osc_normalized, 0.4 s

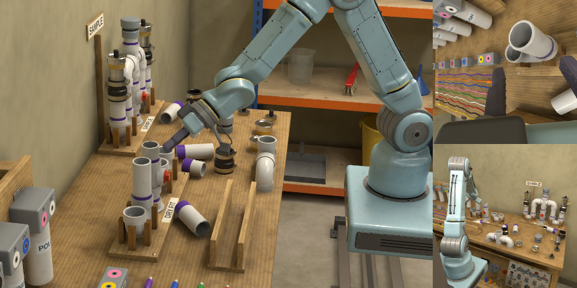R 600 276 229, 68 46 -57, 15 -85 -50, 58. Base. Camera 320 1687 903, 11 -90 -42, -99 -14 3

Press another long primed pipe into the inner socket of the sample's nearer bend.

[-0.075, -0.046, -0.194, -0.060, 0.443, -0.105, -0.61, 0.000, 0.000, 0.000]
